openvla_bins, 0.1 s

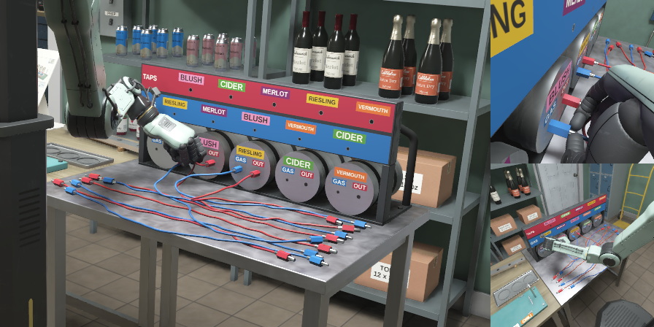R -151 1 1953, 24 79 56, 83 13 -54, 0, tips 20 45 127, 24 69 131, 8 52 83, -13 48 74. Base. Camera 558, 7 -96 -25

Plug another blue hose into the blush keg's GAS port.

129 127 131 128 128 127 0 128 127 128 128 128 128 128 128 127 128 128 127 128 128 128
